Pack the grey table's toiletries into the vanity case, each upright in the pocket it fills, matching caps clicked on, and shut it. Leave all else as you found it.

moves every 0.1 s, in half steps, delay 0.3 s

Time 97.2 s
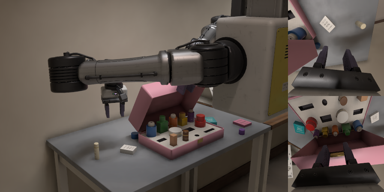C517 R541590556476593529422499437040e587533616 L472608544499600504401500485045e448548466

R532580460512500508500e441574441 L542516587509578496500
R525574469506500504500e464570456 L542526582507578495500
R516554481e484550474 L547544572506578493500
R509534490e492526486 L550554562508576493500
R505516496e499512496 L547566550508574493500
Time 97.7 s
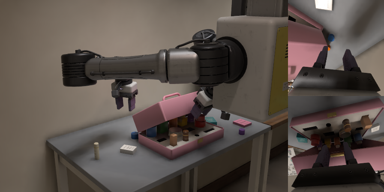C517 R553609542465583544422500437040e567549601 L482609567506599509414500552045e452549487

L546570542505568492500
R500502500 L539568530503556492500
L532562522502544495500
L520548512503526497500
L508530505
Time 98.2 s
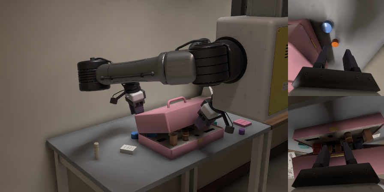C517 R555618539464582544422500437040e564557597 L494624582518598506464501593045e460560504

L500516500
hold
hold
L500500500
hold
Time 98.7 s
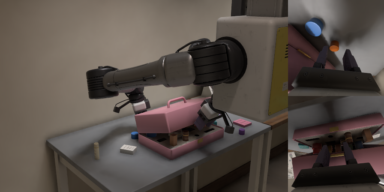C517 R555618539464582544422500437040e564557597 L499634585522598504485500599045e465567508

hold
L501492497500514500500
L501486497500530500500
L503484497500536500500
L503492497498534501500
L504504499498522501500
L504514500
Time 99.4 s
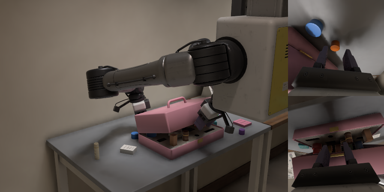C517 R555618539464582544422500437040e564557597 L499633585522598502494500600045e465566509

L504514499
L500508500
hold
hold
hold
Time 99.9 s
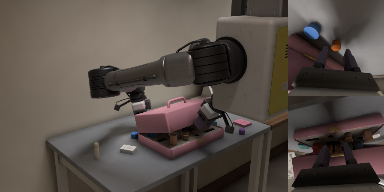C517 R555618539464582544422500437040e564557597 L500634584522598497510501599045e466567510

L500512500e501496502
L500522500e505508502
L502530499e507514502
L504532499
L504524500
L503514501502500499460
